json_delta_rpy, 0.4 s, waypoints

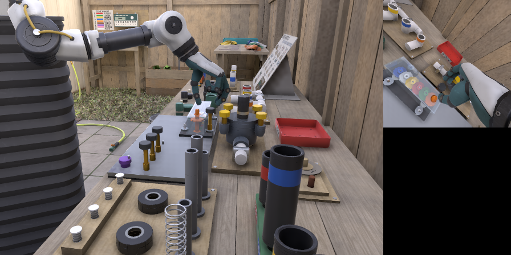R 493 -429 116, 1 0 -100, 95 -30 1, 37, tips 17 20 124, 24 72 125, 6 73 125, -10 40 66, -21 39 60. Base. Camera 127 -1180 326, 36 87 -33, 92 -39 0

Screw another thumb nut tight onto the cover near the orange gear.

{"arm": {"position": {"x": -39.5, "y": -19.4, "z": 3.8}, "rotation": {"roll": -0.1, "pitch": 0.1, "yaw": 30.2}, "grip": 0.38, "thumb": {"thumb_x": -2.4, "thumb_y": 1.1, "thumb_z": 0.0}, "index": {"index_x": -0.2, "index_y": 0.4, "index_z": 0.1}, "middle": {"middle_x": 0.5, "middle_y": 0.8, "middle_z": -0.2}, "ring": {"ring_x": 0.0, "ring_y": 0.0, "ring_z": 0.1}, "little": {"little_x": 0.5, "little_y": 0.1, "little_z": -0.5}}}
